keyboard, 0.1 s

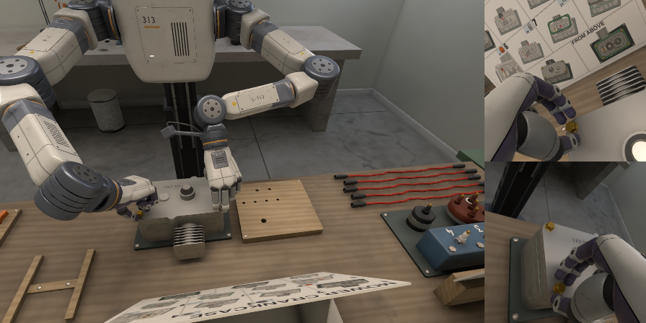R -233 487 397, 4 100 6, 36 -6 93, 17, tips 15 31 124, 24 63 125, 6 63 125, -10 40 66, -21 39 60. L -48 485 427, 1 100 -5, -32 5 94, 17, tips 15 -31 125, 24 -63 125, 7 -63 125, -10 -40 66, -21 -39 60. Base. Camera 604, 2 63 77, 100 -3 0

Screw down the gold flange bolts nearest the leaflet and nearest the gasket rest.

R> q2 L> w1 q2 x1
